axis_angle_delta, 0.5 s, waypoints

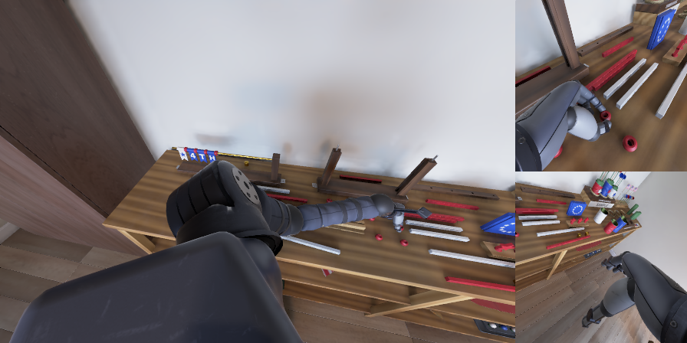R 511 -201 1177, 0 0 -100, 100 0 0, 96, tips 15 -12 123, 21 106 124, 4 106 125, -13 107 122, -28 104 102. L 708 182 856, 28 -47 -84, -86 -50 0, 8, tips 15 -29 124, 16 -61 125, 6 -44 71, -10 -40 63, -21 -39 57. Base. Head 70 46. Camera 78 76 1487, 24 65 -72, 94 -34 0

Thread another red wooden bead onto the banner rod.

right position: 0.0 0.0 0.0
left position: -2.2 1.9 3.2; rotation: 0.66 0.75 0.02 1.5; gripper: 0.0; thumb: 0.1 -1.7 -0.5; index: 0.2 1.4 -0.5; middle: 0.0 0.0 -0.5; ring: 0.0 0.0 -0.5; little: 0.0 -0.1 -0.3
base: 0.0 0.0 0.0
head: -0.1 0.0
